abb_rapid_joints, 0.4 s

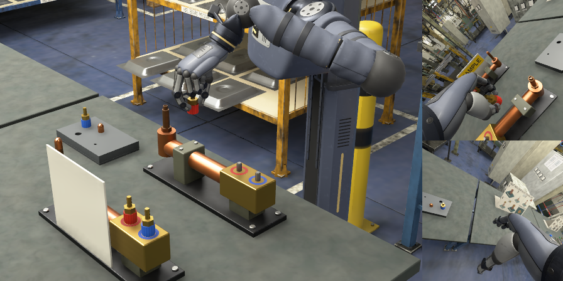R joints 113 55 -71 114 -94 100 -123, 473 -224 334, 0 0 -100, 100 0 0, 96, tips 15 -12 123, 21 106 124, 4 106 125, -13 107 122, -28 104 102. L joints 66 88 -42 126 76 -81 43, 447 379 217, 5 1 -100, -99 -10 -5, 17, tips 15 -30 124, 23 -61 125, 6 -62 125, -10 -42 56, -22 -42 51. Torso joints 653. Camera 862 1681 822, -29 -84 -46, -94 34 -1
T_ROB_R: MoveAbsJ [112.9,55.4,-71.1,114.3,-94.3,99.8,-122.7], vmax, fine, tool0;
T_ROB_R: g_MoveTo 96.0;
T_ROB_R: Set_thumb [14.9,-12.0,123.1];
T_ROB_R: Set_index [21.1,105.6,124.2];
T_ROB_R: Set_middle [3.9,106.3,125.3];
T_ROB_R: Set_ring [-12.5,106.7,121.6];
T_ROB_R: Set_little [-28.2,104.3,102.2];
T_ROB_L: MoveAbsJ [66.0,87.9,-41.8,126.2,76.2,-81.3,43.4], vmax, fine, tool0;
T_ROB_L: g_MoveTo 16.6;
T_ROB_L: Set_thumb [14.8,-30.1,124.2];
T_ROB_L: Set_index [23.2,-61.4,124.8];
T_ROB_L: Set_middle [6.1,-61.8,125.5];
T_ROB_L: Set_ring [-10.1,-42.1,56.1];
T_ROB_L: Set_little [-21.9,-41.6,50.8];
Set_torso [653.2];

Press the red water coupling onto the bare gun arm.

T_ROB_R: MoveAbsJ [112.9,55.3,-71.1,114.2,-94.3,99.8,-122.8], vmax, fine, tool0;
T_ROB_L: MoveAbsJ [66.9,107.3,-53.5,125.0,81.3,-64.7,36.3], vmax, fine, tool0;
T_ROB_L: g_MoveTo 1.8;
T_ROB_L: Set_thumb [15.5,-49.1,118.2];
T_ROB_L: Set_index [21.9,-53.1,121.9];
T_ROB_L: Set_middle [5.7,-52.3,121.7];
T_ROB_L: Set_ring [-10.3,-42.3,56.0];
T_ROB_L: Set_little [-21.3,-41.2,51.0];
